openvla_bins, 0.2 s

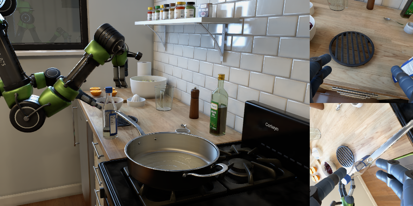R -120 -95 1099, 7 71 70, -12 70 -70, 50, tips 0 -34 145, 12 33 147, -12 33 147. L -292 7 1386, 73 50 46, 44 18 -88, 104, tips 0 61 145, 12 -60 147, -12 -60 147. Camera 485, 1 -97 -25

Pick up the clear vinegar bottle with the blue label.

118 115 150 135 115 125 102 128 128 128 128 128 128 128 128 128 128 137 108 137 153 116 211 128 128 128 128 128 128 128 128 128
